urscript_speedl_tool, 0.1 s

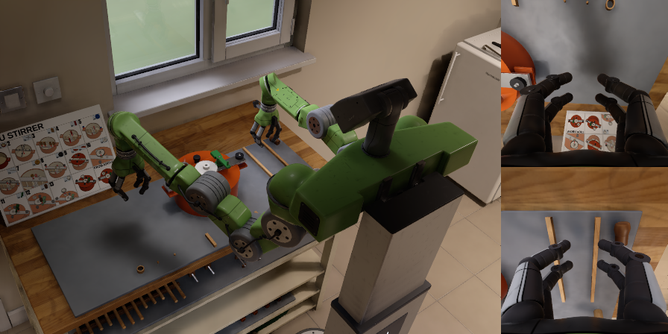R 146 1293 1665, 0 100 0, 81 0 59, 40, tips 19 -28 147, 18 28 147, -18 28 147, -18 -28 147. L -294 1165 1204, 0 100 0, -80 0 -60, 37, tips 18 26 147, 18 -26 147, -18 -27 147, -18 26 147. Base. Camera 1367, 4 65 76, 100 -7 0

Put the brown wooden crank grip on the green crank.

speedl(in_tool([0.005, 0.001, 0.001, 0.00, 0.00, 0.00]), a=5) # right
rq_move(175) # right
set_thumb([0.000, 0.000, 0.000]) # right
set_index([0.000, 0.000, 0.000]) # right
set_middle([0.000, 0.000, 0.000]) # right
set_ring([0.000, 0.000, 0.000]) # right
speedl(in_tool([0.000, 0.000, 0.000, 0.00, 0.00, 0.00]), a=5) # left
rq_move(181) # left
set_thumb([0.000, 0.000, 0.000]) # left
set_index([0.000, 0.000, 0.000]) # left
set_middle([0.000, 0.000, 0.000]) # left
set_ring([0.000, 0.000, 0.000]) # left
set_base([0.120, -0.225, 0.00])
